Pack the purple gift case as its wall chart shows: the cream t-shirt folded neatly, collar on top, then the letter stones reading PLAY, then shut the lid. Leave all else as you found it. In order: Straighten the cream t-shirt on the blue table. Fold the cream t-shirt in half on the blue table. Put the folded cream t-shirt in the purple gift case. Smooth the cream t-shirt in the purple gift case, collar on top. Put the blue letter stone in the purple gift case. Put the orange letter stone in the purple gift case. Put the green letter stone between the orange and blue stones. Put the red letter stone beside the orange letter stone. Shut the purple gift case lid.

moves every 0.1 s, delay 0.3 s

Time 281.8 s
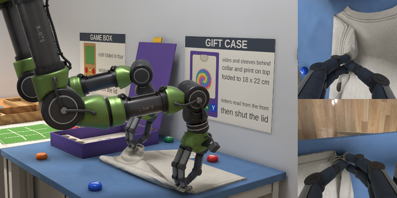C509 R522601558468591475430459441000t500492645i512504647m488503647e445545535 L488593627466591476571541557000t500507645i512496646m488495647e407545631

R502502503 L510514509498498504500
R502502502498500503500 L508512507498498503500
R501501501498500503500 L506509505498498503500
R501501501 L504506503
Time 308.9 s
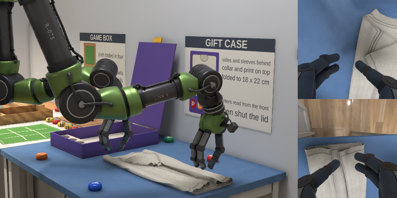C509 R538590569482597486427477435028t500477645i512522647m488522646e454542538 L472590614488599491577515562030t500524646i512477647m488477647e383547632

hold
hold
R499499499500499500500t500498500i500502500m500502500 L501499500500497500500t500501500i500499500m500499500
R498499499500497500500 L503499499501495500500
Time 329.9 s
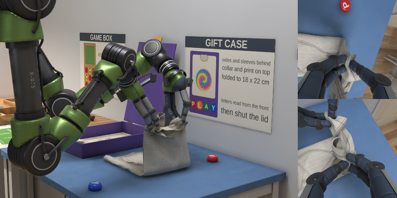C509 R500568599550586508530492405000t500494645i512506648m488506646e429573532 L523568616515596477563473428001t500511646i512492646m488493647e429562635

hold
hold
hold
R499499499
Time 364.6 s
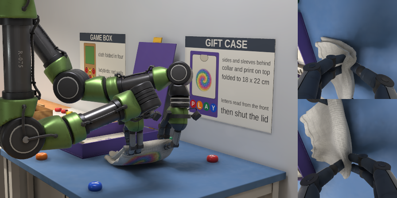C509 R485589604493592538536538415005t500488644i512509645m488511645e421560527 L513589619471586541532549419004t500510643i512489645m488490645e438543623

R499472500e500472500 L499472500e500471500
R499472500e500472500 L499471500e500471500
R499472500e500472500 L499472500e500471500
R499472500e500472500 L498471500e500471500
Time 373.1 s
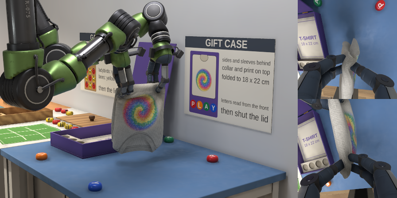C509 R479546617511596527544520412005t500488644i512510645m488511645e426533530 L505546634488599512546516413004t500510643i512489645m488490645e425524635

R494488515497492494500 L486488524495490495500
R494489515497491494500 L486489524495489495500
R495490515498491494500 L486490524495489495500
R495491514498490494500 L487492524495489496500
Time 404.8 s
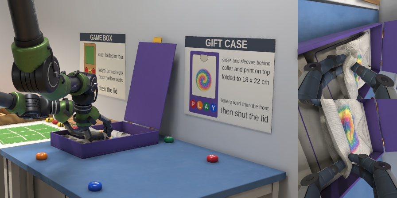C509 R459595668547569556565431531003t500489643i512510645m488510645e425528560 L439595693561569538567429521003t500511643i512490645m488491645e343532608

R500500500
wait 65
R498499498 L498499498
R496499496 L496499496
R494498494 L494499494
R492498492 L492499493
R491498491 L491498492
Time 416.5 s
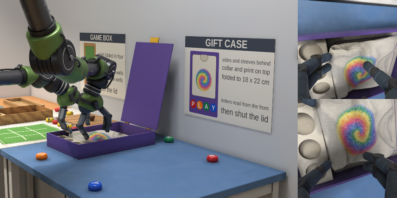C509 R452589663513595528580473554061t500460646i512538646m488538647e433517576 L433589688527596511582472549061t500540646i512462647m488462646e344529611

R500471499e501471501 L500471499e500472501
R500472499e501471502 L500472499e500472501
R500473499e501471502 L500473499e500472501
R500477499e501470502 L500477499e501472501
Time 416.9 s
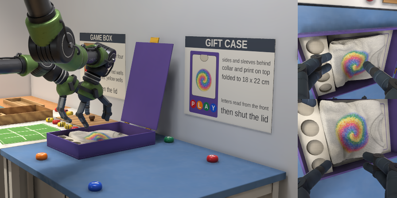C509 R452579663513595528580473554061t500460646i512538646m488538647e433509576 L432579688527596511582472549061t500540646i512462647m488462646e344520611

R500484499e501477502 L500484498e501479501
hold
hold
hold
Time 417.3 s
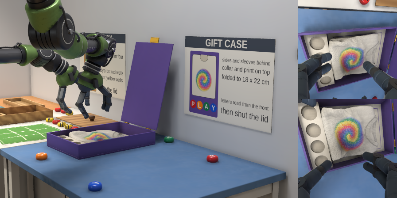C509 R452571663513595528580474554061t500460646i512538646m488538647e433499576 L432571688527596511582472549061t500540646i512462647m488462646e344511611

hold
R499499498
L499499498 B501500501
R498499496 L498499497 B503499501
R497499496 L497499496 B504499502
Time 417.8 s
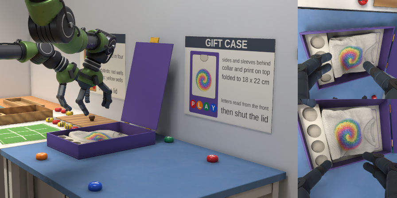C509 R452569664513595528580473554061t500460646i512538646m488538647e433496576 L433569688527596510582472549061t500540646i512462647m488462646e344508611

R496500494500501500500 L497499495 B505499503
R495499493 L497499494500501500500 B507498504
R494499492 L495499493 B509498505
R493499490500501500500 L494500491500502500500 B510497505
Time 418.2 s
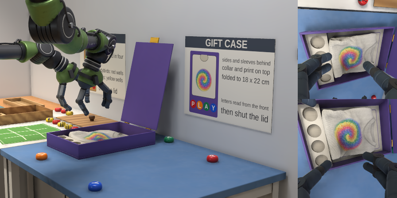C509 R452569664513595528580473554061t500460646i512538646m488538647e433497576 L432569688526596511582472549061t500540646i512462647m488462646e344508611

R493500489500502500500 L493500490 B510497506
R491499488 L492499489500502500500 B511497507
R490499487500502500500 L492498488 B513497507
R489499486500502500500 L491499488500502500500 B514497507
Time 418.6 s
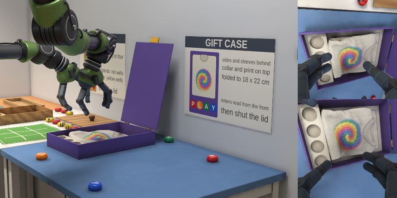C509 R453569664513595528580473554061t500460646i512538646m488538647e435498576 L433569688526596510582472549061t500540646i512462647m488462646e346508610

R489500486 L491500488500502500500 B515496508
R489500485500502500500 L491500487500502500500 B515496509
R488499485500502500500 L490499486500502500500 B516496509
R488499484500503500500 L489499485500503500500 B516496509
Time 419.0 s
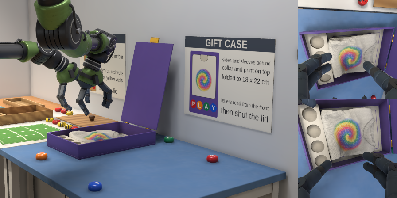C509 R453569664513595528580473554061t500460646i512538646m488538647e438500575 L433569688526596511582472550061t500540646i512462647m488462646e347507609

R487499483 L489499485 B517496509
R487500483500503501500 L489499485500503500500 B517496510
R487500483 L490499485 B517496510
R487499484500503500500 L490499485500503500500 B516496510
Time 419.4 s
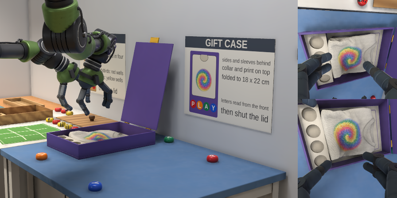C509 R453569664513595528580473554061t500460646i512538646m488538647e442503574 L433569688527596511582472550061t500540646i512462647m488462646e350506607

R487499483 L489499485 B516496509
R487499483500502500500 L489500485500503500500 B516496509
R488500483500502500500 L489500485 B516496509
R489499485500503500500 L490499487501502500500 B515496509
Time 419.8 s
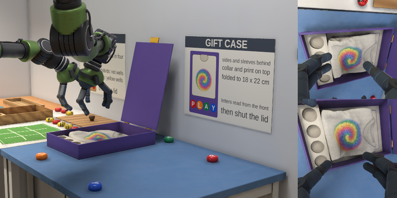C509 R453569664512595528580474554061t500460646i512538646m488538647e447505573 L433569688526596511582472550061t500540646i512462647m488462646e352505606

R489500485 L491499487501502500500 B515496508
R489499487501502500500 L491499488500502500500 B514496507
R489500487501502500500 L492500488500502500500 B513497507
R490499488 L492500489500502500500 B511497507
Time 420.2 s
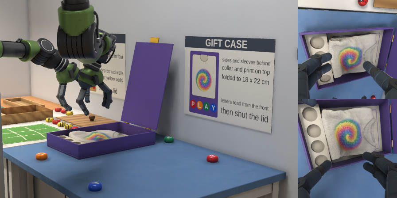C509 R453569664512595528580474554061t500460646i512538646m488538647e451506572 L433569688526596511582472550061t500540646i512462647m488462646e355503604

R491499488500502500500 L492499490 B511497506
R492499489 L493499490500502500500 B510497505
R493500491 L494499491 B508498505
R495500493500501500500 L496500493 B506499504
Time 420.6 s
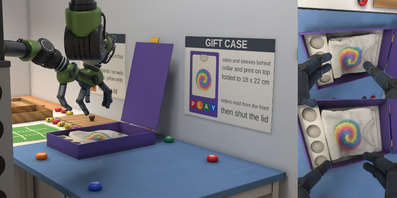C509 R453569664513595528580473554061t500460646i512538646m488538647e456507571 L433569688526596511582472550061t500540646i512462647m488462646e358502602

R495500493 L496499494 B505499503
R495499494500501500500 L496499495 B504499502
B503499502
hold
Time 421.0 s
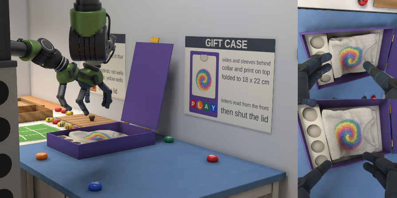C509 R452569664513595528580473554061t500460646i512538646m488538647e458508571 L433569688526596511582472549061t500540646i512462647m488462646e360501601

hold
L499500499
hold
hold
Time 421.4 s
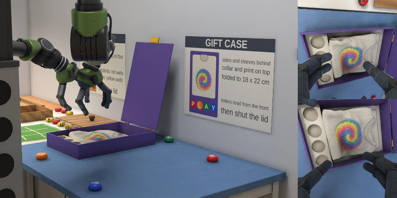C509 R452569663513595528580474554061t500460646i512538646m488538647e459508571 L432569688526596511582472550061t500540646i512462647m488462646e360500600

hold
hold
B504499502
B515498507
B529496514
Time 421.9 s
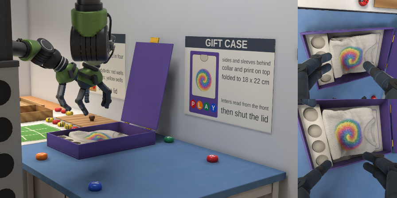C509 R452569663513595528580474554061t500460646i512538646m488538647e459508571 L432569688526596511582472550061t500540646i512462647m488462646e360500600

B538496519
B538495519
B530496515
B515498507
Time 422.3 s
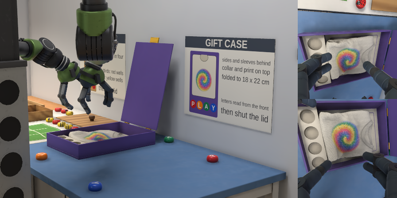C509 R455568668512595529578473556061t500460646i512538646m488538647e464508575 L434568692527596512580471552061t500540646i512462647m488462646e365500603

hold
hold
hold
hold
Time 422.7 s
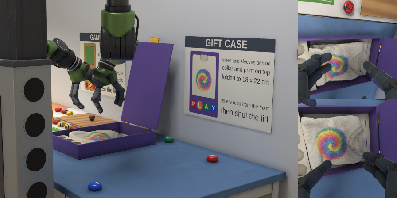C509 R463569679510595528577475559061t500460646i512538646m488538647e474508586 L442570702525596512579473555061t500540646i512462647m488462646e374500609

hold
hold
hold
hold
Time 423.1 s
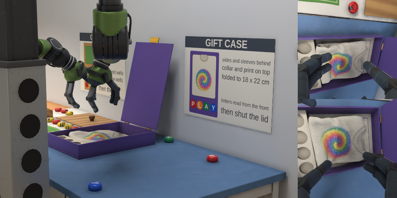C509 R459568676511595529576473559061t500460646i512538646m488538647e473508585 L438568699526596513579471555061t500540646i512462647m488462646e373500608

hold
hold
hold
hold
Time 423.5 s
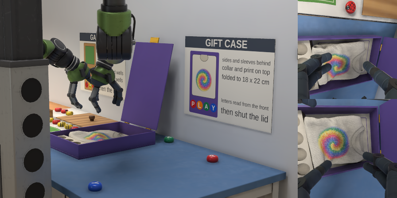C509 R461569678511595529577474559061t500460646i512538646m488538647e474508586 L440569701525596512579472555061t500540646i512462647m488462646e373500609

hold
R501502499t500493500i500508500m500508500 L501502500t500507500i500492500m500492500
R501504498499500501500t500484500i500516500m500516500 L501503499499500501500t500516500i500484500m500484500
R501507497t500477500i500524500m500524500 L502506497499501501500t500523500i500476500m500476500
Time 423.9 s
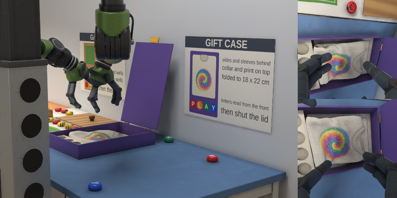C509 R461568677511595529576473559061t500460646i512538646m488538647e474508585 L439569700526596513579472555061t500540646i512462647m488462646e373500609

R502509497498501502500t500480500i500520500m500520500 L503509497498501502500t500520500i500480500m500480500
R503513497498501503500 L505513497498501502500
R504515497498502503500 L506516498497501503500
R504518496497502503500 L506517498497502503500
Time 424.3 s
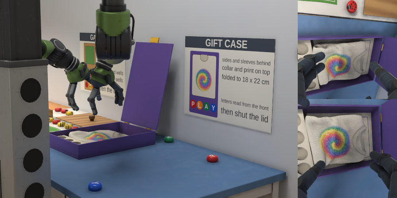C509 R461570677510595528577475559095t500443646i512555647m488556647e474508586 L440570700525596512579473555096t500557646i512444647m488444647e373501609

R504518496497502503500 L506518498497502504500
R503519496497501504500 L505518497497502504500
R503519496497501504500 L505519498497502503500
R503519496497501504500 L504519498497502503500
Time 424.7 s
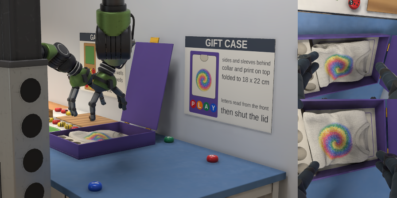C509 R462575676507597525579479558112t500435646i512563647m488564647e474508586 L442575700522597508581477554112t500565646i512436647m488436647e373502613

R503519496497502504500 L504519498497502503500
R503519497497502504500 L504519498497502504500
R503519498497502503500 L503519497497501504500
R502519498497501503500 L503519498497501503500
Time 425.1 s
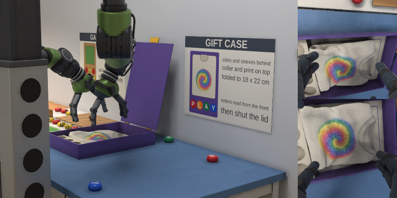C509 R463581675504598521580484558112t500435646i512563647m488564647e475508588 L443581699518598504583482553112t500565646i512436647m488436647e374503617

R501519497497501503500 L502519498497501503500
R501519498497501504500 L501519498497501503500
R501520498497501504500 L501519498497501504500
R501520498497500504500 L501519498497501504500
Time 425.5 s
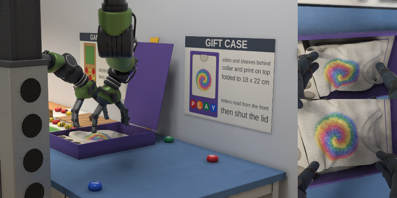C509 R464587675501598518582489557112t500435646i512563647m488564647e475507591 L444587699515599501584487552112t500565646i512436647m488436647e376505621

R501519498497500504500 L501519498497500504500
R501517499498500503500 L501517499498500503500
R501515498498500503500 L500515499498500503500
R500511499 L500511499
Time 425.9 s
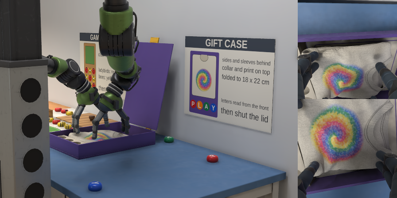C509 R464594674496599514582495556112t500435646i512563647m488564647e476506595 L444594698510599497585493552112t500565646i512436647m488436647e378506625

R500509499t500504501i500497501m500498501 L500508499499500502500
R500505499t500507501i500494501m500495501 L500505498499500501500
hold
hold
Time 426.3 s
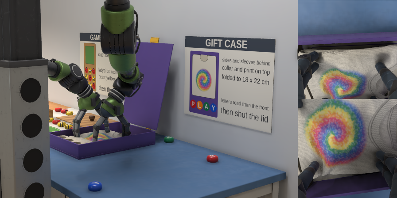C509 R464599674493599512583499556112t500435646i512563647m488564647e477505600 L445599698507600495585496552112t500565646i512436647m488436647e380507628

hold
Rt500500499m500499500
Rt500499499i500500499m500500499
Ri500501499 Li500499499
Ri500501499
Rm500499500
Ri500499500 Lt500501500i500498500m500499500
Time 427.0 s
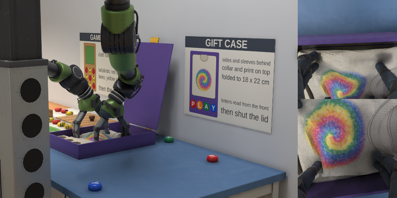C509 R464600674493599512583499556102t500440646i512558647m488560647e477505601 L445600698507600494585497552112t500565646i512436647m488436647e380507629

R500500499499500501500t500499500i500501500m500500501 L500500499500500501500t500505500i500495500m500495500
R500499499499500502500t500495500i500505500m500504500 L500500500499500502500
R501499500498500502500t500491500i500509500m500508500 L501500500498500503500
R501499500498500502500t500491500i500509500m500508500 L501500501497500503500
R502500501498500502500m500507499 L502500501498500503500
R502500501m500504499 L503500501
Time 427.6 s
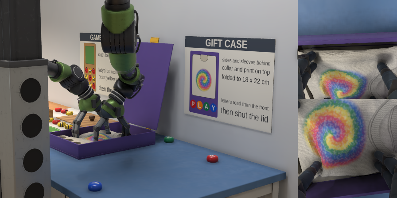C509 R464600674492599511583500556107t500437646i512561647m488562647e477504601 L445600698505600494586499552121t500569646i512432646m488432647e380507629

R503499502500500501500m500503499 L503500501
R504499502 L504499502
R504499502 L504499502t500500499
R504500503 L504499503
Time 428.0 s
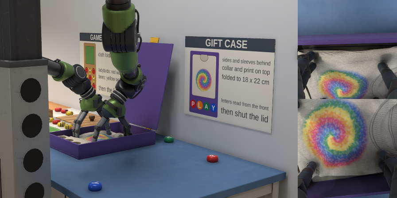C509 R465600675490599510583503556123t500429646i512569647m488570647e478504604 L445600699503600491585502552122t500570646i512431646m488431647e382508631

R504500503 L504500503
R504500503m500499500 L504500503
R504499503 L504500502
R504499502 L504499502
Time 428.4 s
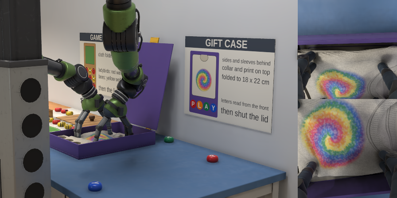C509 R466600675489599510583503556123t500429646i512569647m488571646e478503605 L446600700502600491585502552122t500570645i512431646m488431647e382508633

R503499502 L503499502
R503500501 L503499501
hold
L501499500
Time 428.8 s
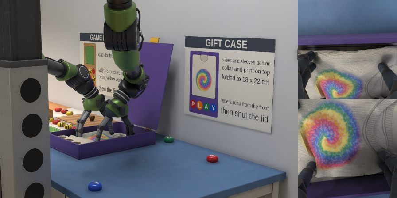C509 R468600677489599510583503556123t500429646i512569647m488569646e479502606 L448600701502600491585503552122t500570645i512431646m488431647e383508634

hold
Rm500499500
hold
hold
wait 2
